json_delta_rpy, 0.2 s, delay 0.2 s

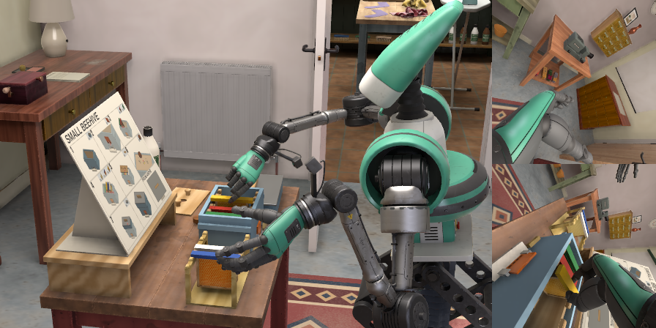R 530 -75 131, 59 5 -81, -7 100 1, 7, tips 14 32 124, 16 62 126, 6 45 63, -11 43 56, -22 42 51. L 356 537 334, 98 -5 -17, 2 -92 39, 96, tips 15 12 123, 21 -106 124, 4 -106 125, -13 -107 122, -28 -104 102. Base. Camera -2 1733 952, 25 -90 -36, -96 -26 0

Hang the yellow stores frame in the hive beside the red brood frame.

{"right": {"position": {"x": -1.7, "y": 0.4, "z": -10.0}, "rotation": {"roll": -1.1, "pitch": -0.4, "yaw": 0.5}, "grip": 0.00}}
